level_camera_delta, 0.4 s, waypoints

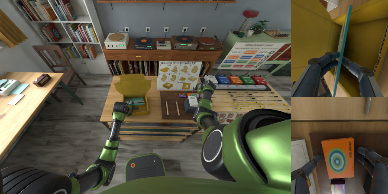R 511 808 602, 0 100 0, 7 0 -100, 90, tips 0 -54 145, 12 53 147, -12 53 147. L -120 733 449, 12 58 80, 16 79 -60, 0, tips 0 8 144, 12 -7 146, -12 -9 145. Base. Head -10 54. Camera 833, 0 81 59, 100 0 0

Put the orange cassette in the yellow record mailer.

R500499500500500500492t500505500i500495500m500496500 L500502500497502502500t500490496i500515491m500510495 B500500500
